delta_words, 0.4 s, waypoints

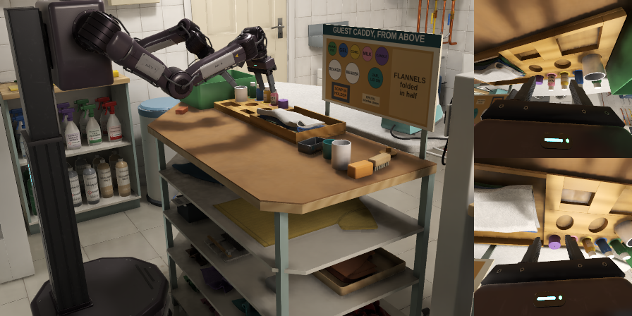R 98 404 1880, 23 95 20, -65 0 76, 49. L -34 394 1974, 64 77 6, -9 0 100, 69. Base. Camera 528, -1 34 94, 100 4 0

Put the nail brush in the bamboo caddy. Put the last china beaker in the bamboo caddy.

R left 1 up 1 near 6 tipnear 1 tipleft 1 L left 3 up 2 near 40 cw 12 open 4 B500500500
